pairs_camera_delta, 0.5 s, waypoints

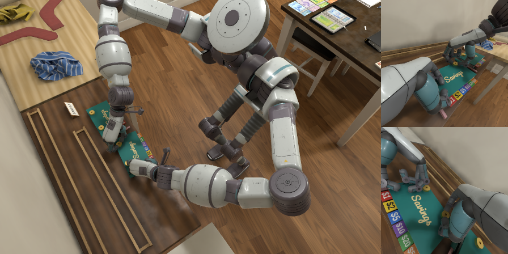R -333 83 1369, 1 54 84, -53 71 -45, 8, tips 24 37 132, 27 75 135, 9 56 78. L -212 151 1329, -5 -10 99, 100 -5 5, 5, tips 26 -40 132, 26 -77 134, 9 -54 91. Camera 1218, 1 -55 -83

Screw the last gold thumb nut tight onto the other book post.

R: position x=+2 y=-2 z=+4 rotation rx=-0.5 ry=+32.2 rz=+49.9 grip=-8 thumb thumb_x=+1 thumb_y=+7 thumb_z=-2 index index_x=+1 index_y=-9 index_z=-4 middle middle_x=+0 middle_y=+0 middle_z=+0 | L: position x=+0 y=+3 z=+4 rotation rx=+0.1 ry=+0.1 rz=-0.1 grip=+2 thumb thumb_x=-2 thumb_y=+2 thumb_z=+1 index index_x=+0 index_y=-1 index_z=+1 middle middle_x=+0 middle_y=+0 middle_z=-1
